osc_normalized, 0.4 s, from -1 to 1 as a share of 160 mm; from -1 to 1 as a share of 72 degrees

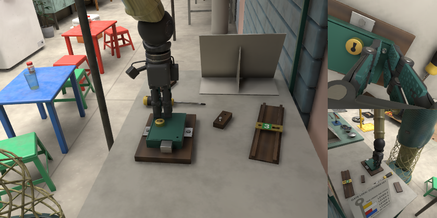R 670 -17 862, -1 0 -100, 16 99 0, 16. Camera 638 -699 1276, 4 85 -52, 99 -10 -8

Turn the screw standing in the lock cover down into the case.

[-0.018, 0.043, 0.000, 0.005, 0.000, 0.645, 0.71]
